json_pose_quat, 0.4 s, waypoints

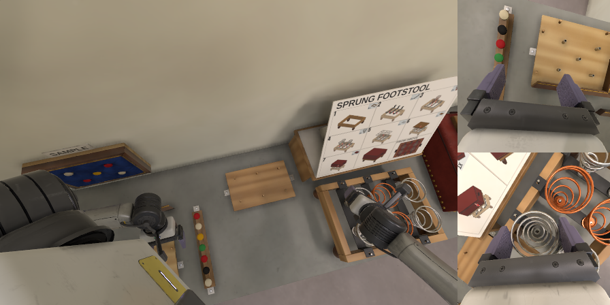R 555 -229 190, 60 8 -80, 13 -99 0, 82. L 36 154 139, -33 -47 -82, -82 57 0, 94. Base. Camera 201 36 873, 26 23 -94, 66 -75 0
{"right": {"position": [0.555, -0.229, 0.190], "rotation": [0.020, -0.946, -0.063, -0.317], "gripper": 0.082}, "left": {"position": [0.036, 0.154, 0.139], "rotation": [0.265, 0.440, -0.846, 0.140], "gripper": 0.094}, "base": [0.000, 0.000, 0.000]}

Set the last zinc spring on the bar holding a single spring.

{"right": {"position": [0.554, -0.228, 0.168], "gripper": 0.072}, "left": {"position": [0.036, 0.155, 0.139]}}
